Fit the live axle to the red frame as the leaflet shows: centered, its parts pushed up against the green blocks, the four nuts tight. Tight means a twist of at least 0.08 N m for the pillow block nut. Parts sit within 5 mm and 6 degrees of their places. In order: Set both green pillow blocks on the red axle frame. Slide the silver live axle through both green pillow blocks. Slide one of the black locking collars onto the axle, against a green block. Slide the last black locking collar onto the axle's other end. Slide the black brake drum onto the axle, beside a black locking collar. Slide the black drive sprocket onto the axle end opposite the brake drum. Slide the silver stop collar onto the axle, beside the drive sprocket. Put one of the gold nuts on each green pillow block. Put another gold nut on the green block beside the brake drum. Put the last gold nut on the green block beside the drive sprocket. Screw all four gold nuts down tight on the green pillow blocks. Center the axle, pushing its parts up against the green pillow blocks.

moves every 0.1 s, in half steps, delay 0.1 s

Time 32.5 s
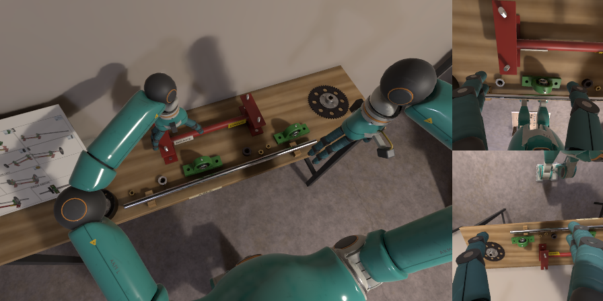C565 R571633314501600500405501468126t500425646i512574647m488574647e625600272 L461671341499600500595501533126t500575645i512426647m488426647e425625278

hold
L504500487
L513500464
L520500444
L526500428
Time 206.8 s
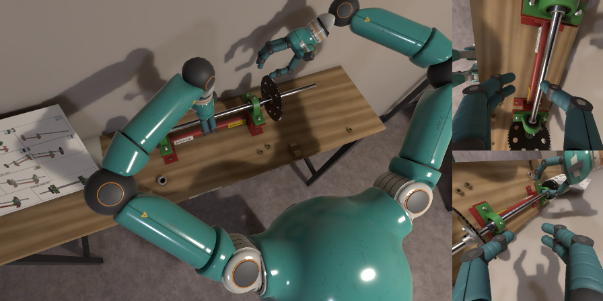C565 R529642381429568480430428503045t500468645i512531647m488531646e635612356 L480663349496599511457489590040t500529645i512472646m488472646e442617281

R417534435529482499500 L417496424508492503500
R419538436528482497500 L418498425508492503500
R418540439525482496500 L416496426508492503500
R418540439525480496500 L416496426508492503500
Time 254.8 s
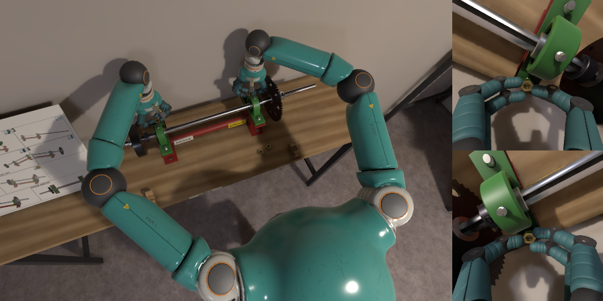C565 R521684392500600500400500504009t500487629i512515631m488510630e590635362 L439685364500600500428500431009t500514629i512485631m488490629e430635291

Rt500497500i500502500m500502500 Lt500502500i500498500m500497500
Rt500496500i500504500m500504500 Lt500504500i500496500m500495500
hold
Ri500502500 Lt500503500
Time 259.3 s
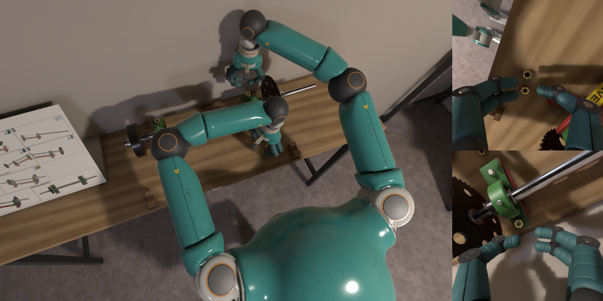C565 R516670393500600500400500504019t500481630i512518631m488517630e580629358 L533698346500600500431500572026t500522629i512479631m488479630e464638318

L499506498500486500500
L497516499500476500500
L497526499500478500500
L498530501500486500500
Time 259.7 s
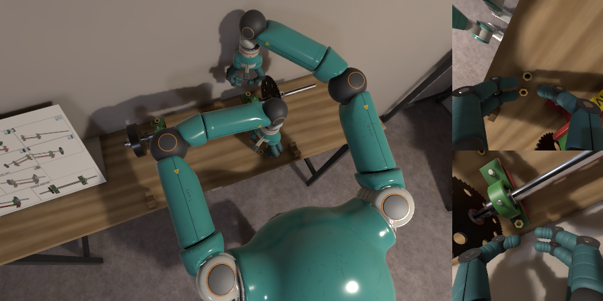C565 R516670393500600500400500504019t500481630i512518631m488517630e580629358 L533700346500600500423500564026t500522629i512479631m488479630e464638318

L500532500
L500532500
L500528500
L500522500
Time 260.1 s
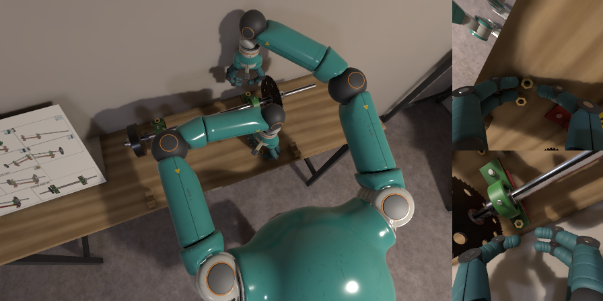C565 R516670393500600500400500504019t500481630i512518631m488517630e580629358 L533707346500600500421500561026t500522629i512479631m488479630e464641318

L500512500
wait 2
Lt500500501
L500506500t500495501i500504501m500504501
Lt500494501i500510501m500510501
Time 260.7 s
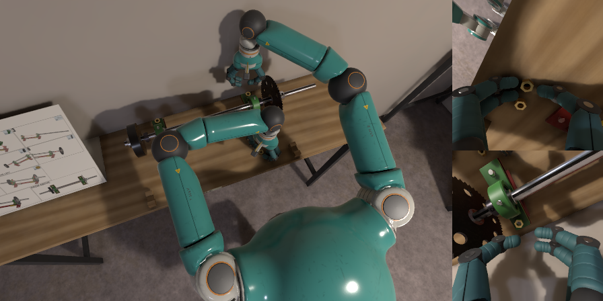C565 R516670393500600500400500504019t500481630i512518631m488517630e580629358 L533709346500600500421500561026t500522629i512479630m488479630e464643319

hold
L500506500i500505500m500505500
Lt500498500i500503500m500503500
Lt500501499i500501499m500500499
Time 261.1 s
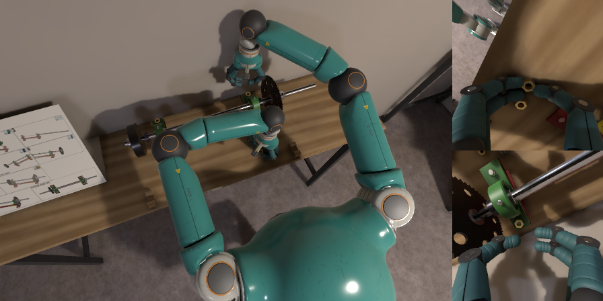C565 R516670393500600500400500504019t500481630i512518631m488517630e580629358 L533709346500600500421500561013t500517629i512487631m488487631e464643319

Lt500500499i500503499m500502499
hold
Lt500497499i500504499m500503499
Lm500502500
Lm500502500
Lm500502500
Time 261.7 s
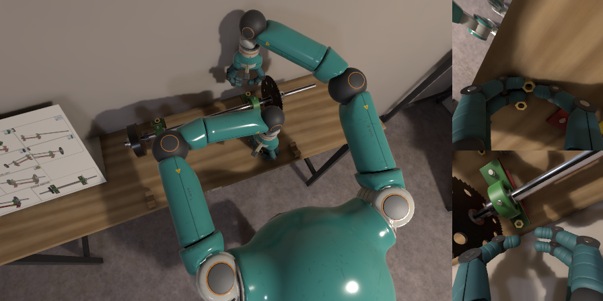C565 R516670393500600500400500504019t500481630i512518631m488517630e580629358 L533709346501600500421500561011t500517628i512487630m488491629e464643319

hold
R501500497500498500500t500496500i500503500m500504500 L495502498
R508498480500490500500 L481490485
R516496458498478501500t500497500 L462474470
R526494430500466500500 L442454458t500497499i500505499m500501500e442466463
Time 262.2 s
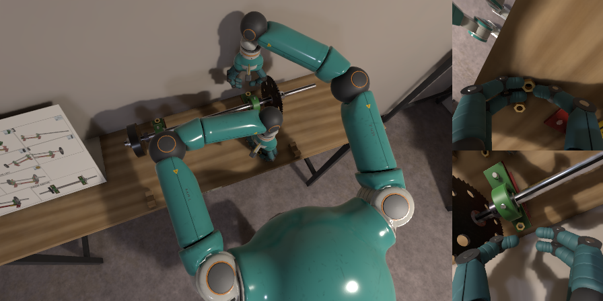C565 R517670390500600500400500499024t500478630i512520631m488520630e582629359 L530708344500600500421500561010t500516628i512487630m488492629e462642318

R532494411500458500500 L426442453e430458448
R537494402500452500500 L416438456
R538492399498450501500 L411438463
R538496399498448501500 L410438470t500496499i500506498m500501500
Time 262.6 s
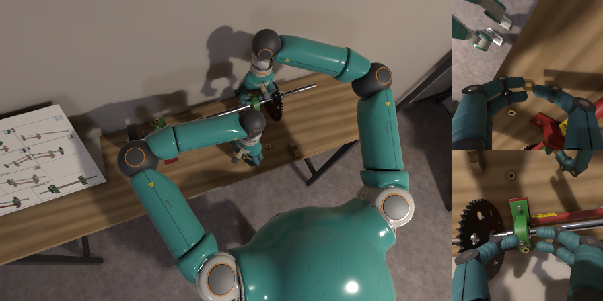C565 R525669372500600501405500468026t500478630i512521631m488521631e596627360 L514696335501600500421500561009t500516629i512488631m488493629e447635307

R539502401498446501500 L409438473
R537518411499442498500 L408438476
R535536425499436498500 L408438476
R529560451498434501500e527528508 L408440476
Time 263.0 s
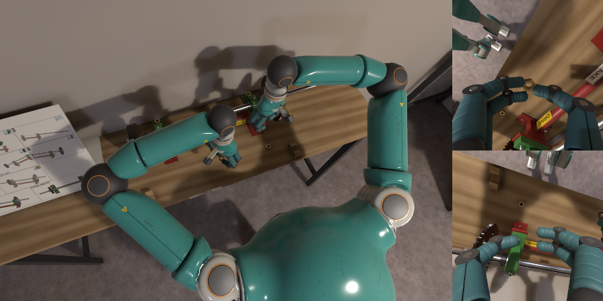C565 R534673350500600501431501428026t500478630i512521631m488521631e607628361 L492680328501600500421501561008t500516630i512488632m488494629e430630287

R523580479498436501500 L409440477i500506497
R515590503500442500500 L409438477
R507588519500452500500 L407438477e474490428
R504570521500464500500 L407440477501500502500m500499500e480490431
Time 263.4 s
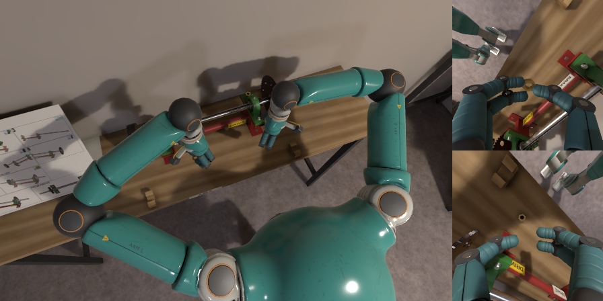C565 R537688349500600500464500407026t500478630i512521631m488521631e611635363 L475669324501600500421501561008t500516630i512488632m488494629e424629275

R504548516500476500500 L409440477t500497498i500505497e485494440
R502524508500488500500 L416444478t500497499
L427450482
L448464487i500506497
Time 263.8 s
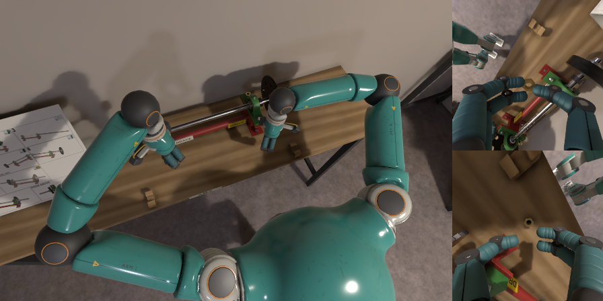C565 R538697351500600500479500402026t500478630i512521631m488521631e612642364 L454655318501600500421500561009t500516630i512488631m488493629e420628260

R500500500 L469478492t500496498m500501500
L485492497
hold
Lt500497498
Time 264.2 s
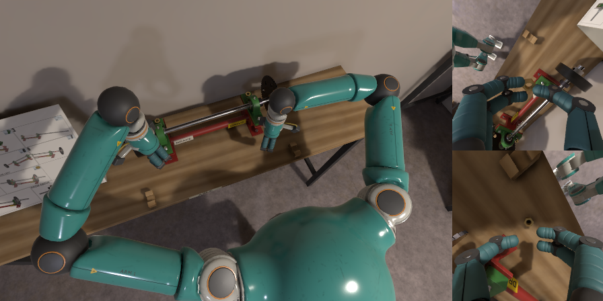C565 R538697351500600500478500402026t500478630i512521631m488521631e612642364 L450652317500600500421500561008t500516630i512488631m488493629e419628258

hold
Lm500499500
Lt500497499
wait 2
R504520495500498500500
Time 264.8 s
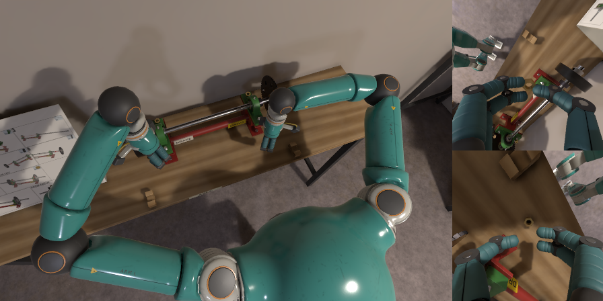C565 R538697351500600500478500402026t500478630i512521631m488521631e612642364 L450652317500600500421500561009t500516630i512488631m488493629e419628258

R510538493500494500500
R509544495 Lm500501500
R504538498 L500498500t500496498
R500532500
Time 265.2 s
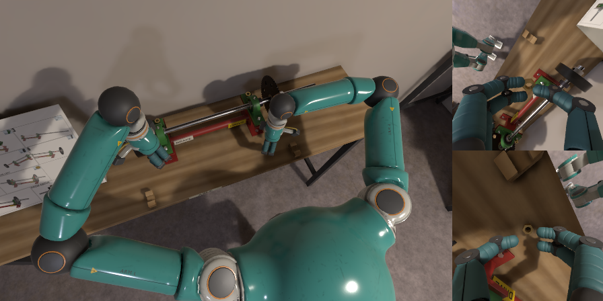C565 R539703350500600500481500402026t500478630i512521631m488521631e613645365 L450652317500600500421500561009t500516630i512488631m488493629e419628258

R499524498
R500514500
Lt500497499m500499501
hold
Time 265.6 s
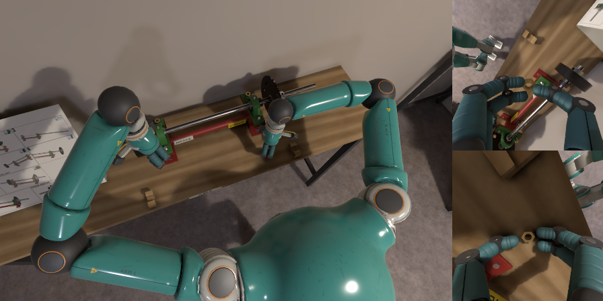C565 R539708350500600500481500402025t500478629i512521631m488521631e613648365 L450652317500600500421500561008t500516630i512488631m488494629e419628258

hold
R500504500 Li500505497
R500506500t500505500i500496500m500496500 Lt500498499
Rt500506500i500490500m500490500
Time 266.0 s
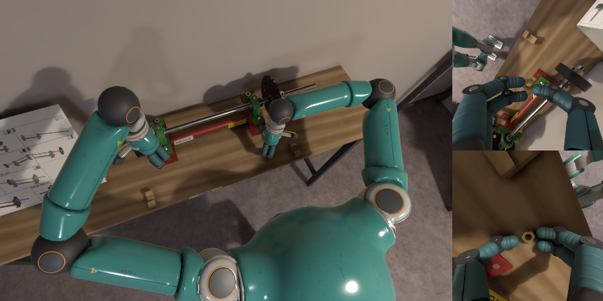C565 R539708350500600500481500402025t500478629i512521630m488521631e613648365 L450652317500600500421500561009t500516630i512488631m488493630e419628258

Ri500495500m500495500
Rt500503501i500495501m500495501
Ri500496501m500496501
Rt500498500i500499500m500499500
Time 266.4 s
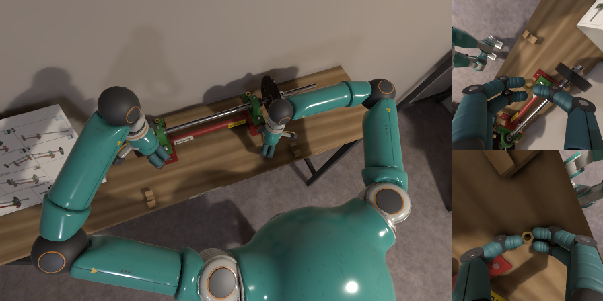C565 R539708350500600500481500402013t500484629i512515630m488514631e613648365 L450652317500600500421500561009t500517630i512488631m488493630e419628258

R500506500t500500499i500498499m500499499
Rt500501498i500498498
Rt500503499i500496499m500498499
hold
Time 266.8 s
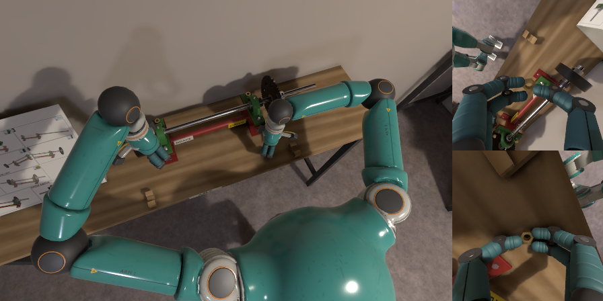C565 R539708350500600500481500402012t500483628i512514630m488512630e613648365 L450652317500600500421500561009t500517630i512488631m488493630e419628258

Rm500498500
Rm500498500
hold
R501500502 L501498502
R502480499 L500482504e506484503
R502456495500496500500 L499466507500504500500e513470502
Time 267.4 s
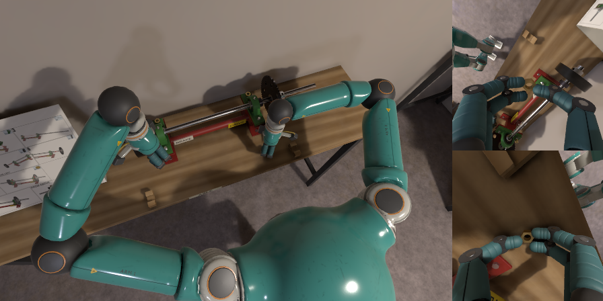C565 R539708350500600500481500402011t500484628i512514630m488509629e613647365 L450652317500600500421500561009t500517630i512488631m488493630e420627258

R504442482501478502500i500496499 L501474511500524500500e512476505
R507444474500458500500t500502500i500497499 L502496512500546500500
R498448488500450500500m500501501 L501516520501562502500
R489452508500452500500e489478497 L501528524501568502500
